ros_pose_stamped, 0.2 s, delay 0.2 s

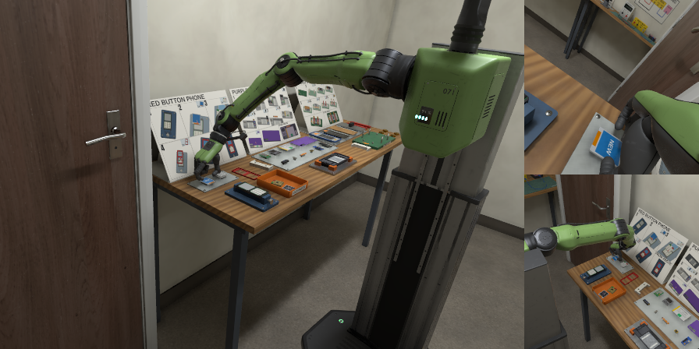R 285 -641 24, 0 0 -100, 100 9 0, 27, tips 17 18 107, 16 75 107, 6 44 74, -10 40 66. Base. Camera 1046 276 584, -69 -60 -40, -68 72 10
pose: {position: {x: 0.2847, y: -0.6406, z: 0.0235}, orientation: {x: -0.674, y: -0.738, z: 0.001, w: 0.000}}
gripper: {position: 0.0269}
thumb: {thumb_x: 0.0166, thumb_y: 0.0176, thumb_z: 0.1068}
index: {index_x: 0.0163, index_y: 0.0755, index_z: 0.1073}
middle: {middle_x: 0.0063, middle_y: 0.0435, middle_z: 0.0739}
ring: {ring_x: -0.0099, ring_y: 0.0402, ring_z: 0.0660}
base: {forward: 0.0000, left: 0.0000, turn_left: 0.000}

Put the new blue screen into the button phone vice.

pose: {position: {x: 0.2847, y: -0.6410, z: 0.0108}, orientation: {x: -0.674, y: -0.738, z: 0.001, w: 0.000}}
gripper: {position: 0.0271}
thumb: {thumb_x: 0.0165, thumb_y: 0.0174, thumb_z: 0.1068}
middle: {middle_x: 0.0063, middle_y: 0.0435, middle_z: 0.0740}
ring: {ring_x: -0.0099, ring_y: 0.0402, ring_z: 0.0661}
base: {forward: -0.0001, left: 0.0000, turn_left: 0.000}
